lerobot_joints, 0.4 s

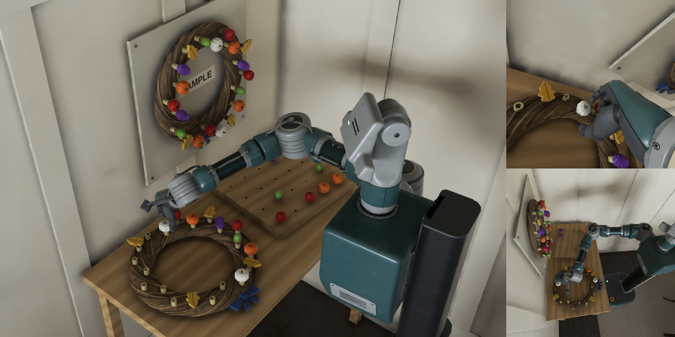R joints 83 18 -101 79 46 -76 97, 662 -26 103, 3 -1 -100, 90 -43 3, 32, tips 15 14 124, 15 79 125, 6 44 74, -10 40 63, -22 40 56. Torso joints 655. Base. Camera -247 903 1317, 43 -65 -62, -83 -56 0
{"j1.pos": 83.1, "j2.pos": 18.5, "j3.pos": -101.3, "j4.pos": 78.6, "j5.pos": 45.8, "j6.pos": -76.5, "j7.pos": 96.8, "grip.pos": 34, "thumb_x.pos": 14.6, "thumb_y.pos": 14.2, "thumb_z.pos": 123.9, "index_x.pos": 15.4, "index_y.pos": 79.2, "index_z.pos": 125.3, "middle_x.pos": 6.1, "middle_y.pos": 43.7, "middle_z.pos": 73.7, "ring_x.pos": -10.2, "ring_y.pos": 39.6, "ring_z.pos": 63.2, "little_x.pos": -22.1, "little_y.pos": 40.4, "little_z.pos": 55.8, "t1.pos": 654.5, "forward.pos": 0.0, "left.pos": 0.0, "turn_left.pos": 0.0}

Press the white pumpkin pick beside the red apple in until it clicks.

{"j1.pos": 81.8, "j2.pos": 18.3, "j3.pos": -101.5, "j4.pos": 80.1, "j5.pos": 44.5, "j6.pos": -77.2, "j7.pos": 98.7, "grip.pos": 34, "thumb_x.pos": 14.8, "thumb_y.pos": 14.6, "thumb_z.pos": 123.9, "index_x.pos": 15.4, "index_y.pos": 79.3, "index_z.pos": 125.3, "middle_x.pos": 6.1, "middle_y.pos": 44.0, "middle_z.pos": 73.3, "ring_x.pos": -10.2, "ring_y.pos": 39.7, "ring_z.pos": 65.8, "little_x.pos": -22.1, "little_y.pos": 40.4, "little_z.pos": 58.3, "t1.pos": 654.5, "forward.pos": 0.0, "left.pos": -0.1, "turn_left.pos": 0.0}
